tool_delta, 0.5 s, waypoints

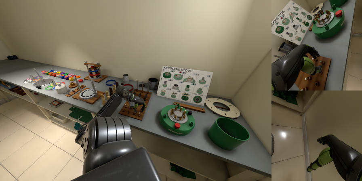R 318 926 -304, -1 97 -22, 88 12 46, 96, tips 15 -12 123, 21 106 124, 4 106 125, -13 107 122, -28 104 102. L 25 504 462, 0 100 0, -91 0 -41, 34, tips 15 -23 124, 24 -71 126, 6 -72 125, -10 -40 66, -21 -39 59. Base. Head 66 35. Camera 1437, 0 57 82, 100 0 0

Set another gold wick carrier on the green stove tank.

R500500500500500500500t500500500i500500500r500500500 L501498511500500500495t501496500i500503500m500502499r500500499l500500500 B500500500
